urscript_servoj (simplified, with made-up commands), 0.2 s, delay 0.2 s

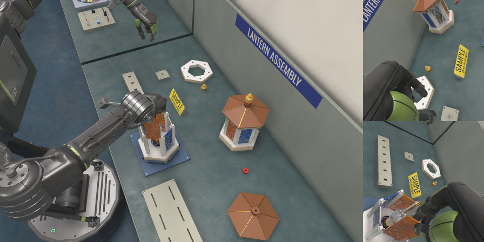R joints 103 45 -105 96 119 -47 -35, 501 -108 1026, 4 4 -100, 27 96 5, 0, tips 15 41 124, 24 54 126, 7 54 125, -10 43 56, -22 42 51. L joints 104 74 -106 102 96 -50 -4, 499 339 1012, 0 0 -100, -87 50 0, 12, tips 15 -27 125, 15 -66 125, 6 -43 74, -10 -40 66, -22 -39 59. Torso joints 444. Base. Camera 547 -664 1731, 6 60 -80, 100 -10 0
right: servoj([1.7955, 0.7832, -1.8410, 1.6777, 2.0689, -0.8213, -0.6044])
right: rq_move(255)
right: set_thumb([0.015, 0.041, 0.124])
right: set_index([0.024, 0.054, 0.126])
right: set_middle([0.007, 0.054, 0.125])
right: set_ring([-0.010, 0.043, 0.056])
right: set_little([-0.022, 0.042, 0.051])
left: servoj([1.8182, 1.2923, -1.8532, 1.7746, 1.6683, -0.8642, -0.0690])
left: rq_move(222)
left: set_thumb([0.015, -0.027, 0.125])
left: set_index([0.015, -0.066, 0.125])
left: set_middle([0.006, -0.043, 0.074])
left: set_ring([-0.010, -0.040, 0.066])
left: set_little([-0.022, -0.039, 0.059])
set_torso([0.444])
set_base([0.000, 0.000, 0.0000])

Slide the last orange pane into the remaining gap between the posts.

right: servoj([1.7034, 0.7646, -1.9072, 1.6622, 2.0404, -0.7036, -0.6595])
right: set_thumb([0.019, 0.055, 0.119])
right: set_index([0.022, 0.046, 0.123])
right: set_middle([0.006, 0.048, 0.121])
right: set_little([-0.021, 0.042, 0.051])
left: servoj([1.8220, 1.2923, -1.8512, 1.7738, 1.6709, -0.8696, -0.0694])
left: rq_move(223)
left: set_thumb([0.016, -0.028, 0.125])
left: set_index([0.015, -0.067, 0.125])
left: set_middle([0.006, -0.043, 0.075])
left: set_little([-0.021, -0.039, 0.059])
set_torso([0.442])
set_base([0.000, 0.000, 0.0002])
